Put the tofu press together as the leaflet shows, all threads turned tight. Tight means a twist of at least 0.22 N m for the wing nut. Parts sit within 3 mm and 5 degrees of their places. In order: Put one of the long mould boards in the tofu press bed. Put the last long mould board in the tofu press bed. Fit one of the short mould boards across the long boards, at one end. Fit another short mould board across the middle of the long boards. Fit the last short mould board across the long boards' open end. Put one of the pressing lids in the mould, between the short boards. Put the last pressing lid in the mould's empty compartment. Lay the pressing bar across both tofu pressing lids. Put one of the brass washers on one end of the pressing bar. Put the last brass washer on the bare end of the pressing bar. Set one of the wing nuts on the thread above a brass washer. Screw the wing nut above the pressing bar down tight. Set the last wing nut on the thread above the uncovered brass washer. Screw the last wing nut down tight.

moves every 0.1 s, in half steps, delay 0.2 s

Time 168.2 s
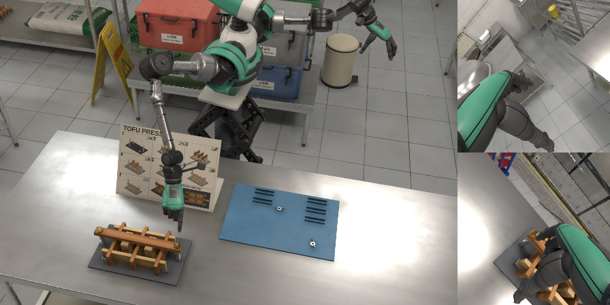C544 R467847530497600501515501401069t516489623i515604624m506544574r490540566l478539559e445742612 L656767676500600500406500534096t515512623i521394624m504394625r487393622l472396602e611770749

R595494510501460498500e529488474
R595494510500460497500
R593492509498460499500
R595490507498460499500
R595492507501460498500
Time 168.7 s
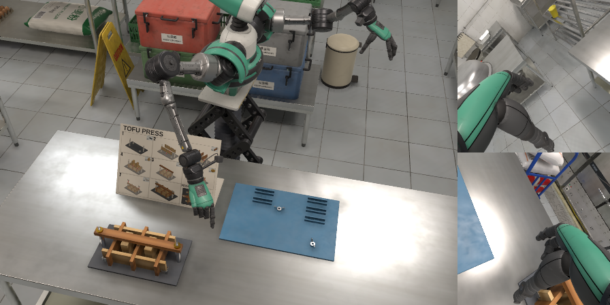C544 R491846532498600500548501412069t516489623i515604624m506544574r490540566l478539559e450742607 L656767676500600500406500534096t515512623i521394624m504394625r487393622l472396602e611770749

R595492507501460498500
R595492507500458500500
R593492509500460500500
R593492509500460500500
R595490507500460500500
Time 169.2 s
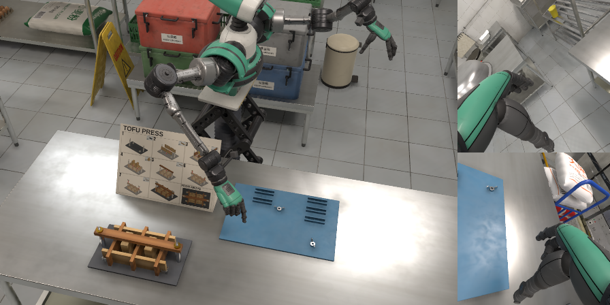C544 R518844534498600501577502437069t516490623i515604624m506544574r490540566l478539559e449753601 L656767676500600500406500534096t515512623i521394624m504394625r487393622l472396602e611770749

R593490506500460500500
R592492507501460498500
R593492509501460498500
R595492507500462497500
R595492507498462499500
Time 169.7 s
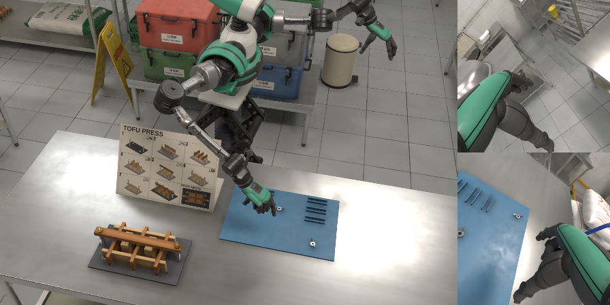C544 R540843535498600501593503465069t516490623i515604624m506544574r490540566l478539559e458764591 L656767676500600500406500534096t515512623i521394624m504394625r487393622l472396602e611770749

R592494507500460500500
R592494507500460500500
R593496506501462498500
R595496507501462498500
R593500509498460499500
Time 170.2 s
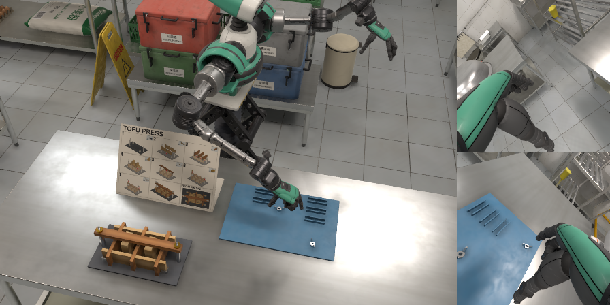C544 R564842536498600501600502499069t516490623i515604624m506544574r490540566l478539559e476772581 L656767676500600500406500534096t515512623i521394624m504394625r487393622l472396602e611770749

R589504508498462499500
R580510506500466500500
R563516505500474500500
R543522504500482500500
R520516504
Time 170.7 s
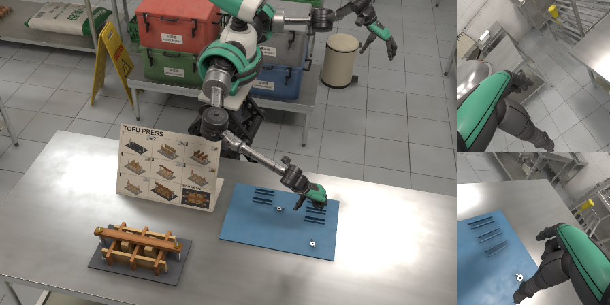C544 R586844538498600501596502529069t515490623i515604624m506544574r490540566l478539559e500780578 L656767676500600500406500534096t515512623i521394624m504394625r487393622l472396602e611770749

hold
R498500499
hold
hold
hold
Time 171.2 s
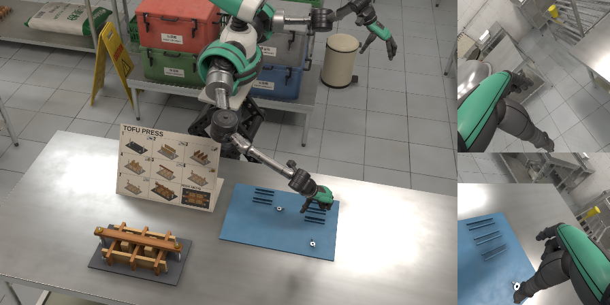C544 R588846538498600500594502533069t516490623i515604624m506544574r490540566l478539559e504781578 L656767677500600500406500534096t515512623i521394624m504394625r487393622l472396602e611770749

hold
hold
R498498499
hold
hold
hold
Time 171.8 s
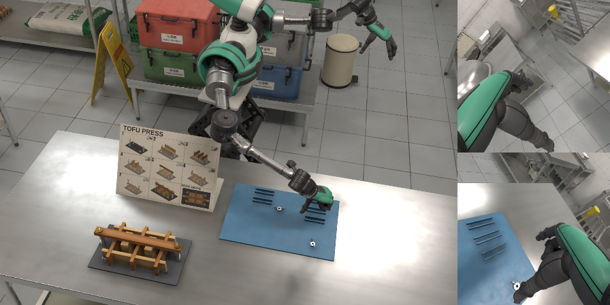C544 R588846538498600500594502533069t516490623i515604624m506544574r490540566l478539559e504781578 L656767676500600500406500534096t515512623i521394624m504394625r487393622l472396602e611770749

B501500499
B507502494
B515504486
B525506479
R508502499500500500500 B531507473
B535508470
R504502498 B535509469
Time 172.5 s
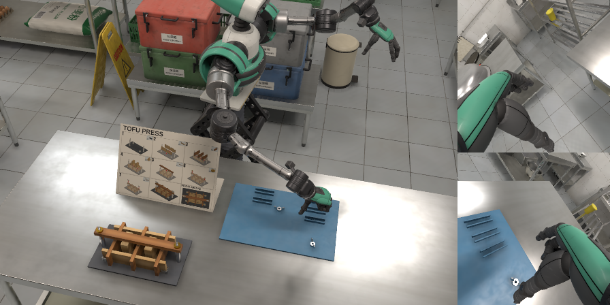C544 R588846533498600500596502528069t516490623i515604624m506544574r490540566l478539559e506781577 L663767668500600500408500539096t515512623i521394624m504394625r487393622l472396602e622770742

B532508472
B527507476
B519504483
B510502491
hold
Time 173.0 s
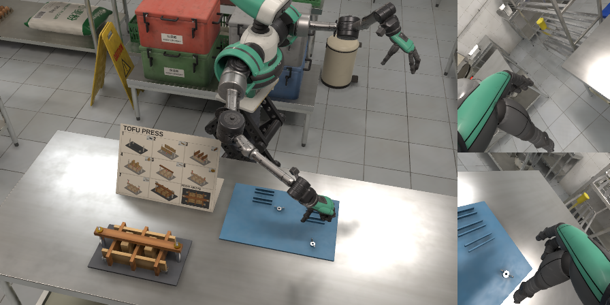C544 R588846525498600501598502519069t516490623i515604624m506544574r490540566l478539559e510781577 L676767652500600501412500548096t515512623i521394624m504394625r487393622l472396602e641770730

hold
hold
hold
hold
hold
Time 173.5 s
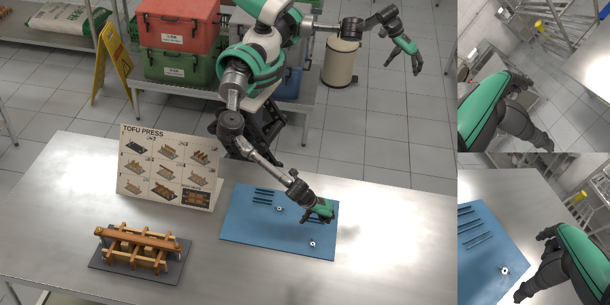C544 R587846525498600501598502518069t516490623i515604624m506544574r490540566l478539559e510781576 L675767651500600500412500548096t515512623i521394624m504394625r487393622l472396602e642770729

hold
hold
hold
hold
hold
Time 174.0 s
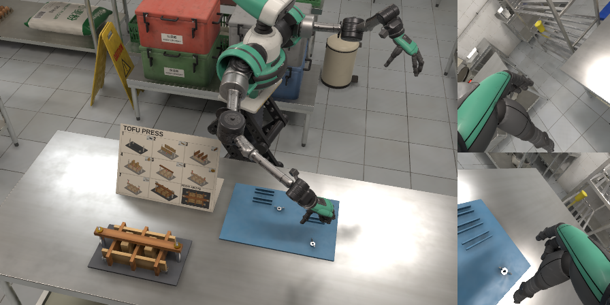C544 R587846524498600501598502518069t516490623i515604624m506544574r490540566l478539559e510781576 L675767651500600500412500548096t515512623i521394624m504394625r487393622l472396602e642770729

hold
R500504500t500501501i500499501
R500506500t500504501i500496501
R499510502
R499514502i500495501
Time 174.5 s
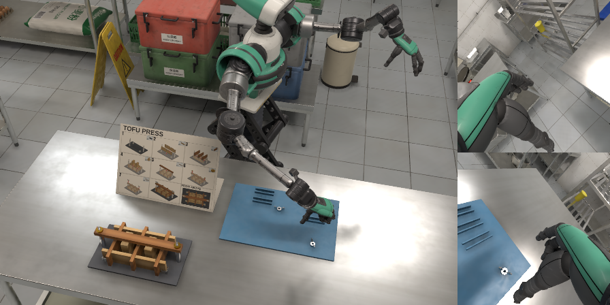C544 R587847524498600501598502518067t515491624i515602625m506544574r490540566l478539559e510782576 L675767651500600500412500548096t515512623i521394624m504394625r487393622l472396602e642770729

R500516500t500504500
R500516500i500495500
R500516500
R500516500t499503500i500496500
R500516500t500505500i500497500
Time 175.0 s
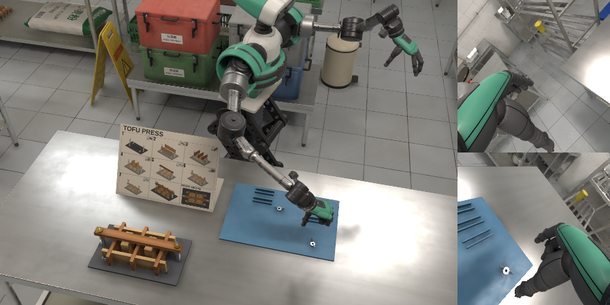C544 R587851524498600501598502518057t516497624i515594625m506544574r490540566l478539559e511783576 L675767651500600500412500548096t515512623i521394624m504394625r487393622l472396602e642770729

R500516500t500505500i500495500
R498516499t500504500i500495500
R498516499t500504500i500495500
R499516502t500504500i500496500
R499516502t500504500i500495500
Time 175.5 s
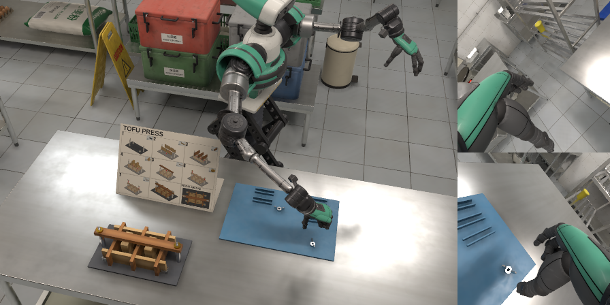C544 R587854524498600500598502518048t515503625i515588625m506544574r490540566l478539559e512785577 L675767651500600500412500548096t515512623i521394624m504394625r487393622l472396602e642770729

R500518500t500504500i500496500
R500518500t500504500i500495500
R500518500t500504500i500496500
R500518500t500506500i500495500
R500520500t500499500i500499500
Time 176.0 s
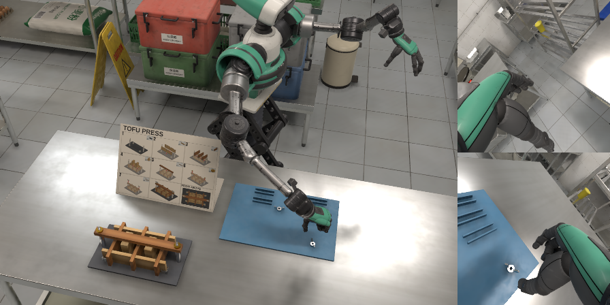C544 R587859524498600500598502518039t515509625i515581625m506544574r490540566l478539559e514787577 L675767651500600500412500548096t515512623i521394624m504394625r487393622l472396602e642770729

R500522500t500504500i500495500m500500499r500501499l501500499
R499524502t500501500i500498500m500499500r500501500l501500500
R499524502t500507500i500495500
R500526500t500510500i500495500
R500532500t500510500i500495500
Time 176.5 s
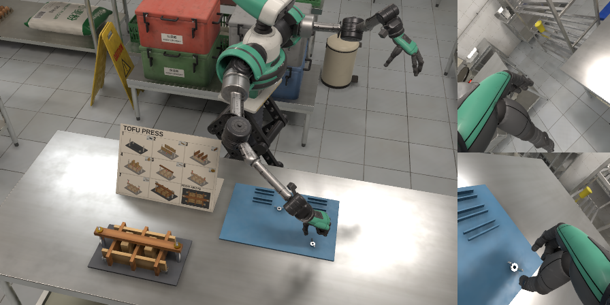C544 R587865524498600500598502518030t515514625i515575625m506543574r490540566l479539559e516789577 L675767651500600500412500548096t515512623i521394624m504394625r487393622l472396602e642770729

R500536500t500504500i500496500m500501500
R500536500i500498500
R500524500t500505499i500494499m500500499r500500499l500500499
Rt500502500i500499500m499500500r501500500l500500501
R500500500l500500501
